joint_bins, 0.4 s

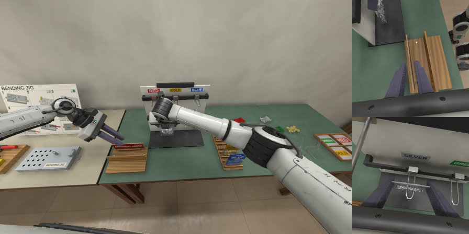R joints 67 -5 -80 71 -142 80 65, 566 108 881, 49 9 -87, 17 -99 -1, 80. L joints 65 73 -82 93 -67 62 -72, 449 322 863, 8 -51 -86, -99 -16 0, 22. Torso joints 386. Base. Head 7 45. Camera 151 10 1358, 71 8 -70, 12 -99 0

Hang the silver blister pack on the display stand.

128 128 128 128 128 128 128 166 128 128 128 128 128 128 128 43 128 128 128 128 128 128
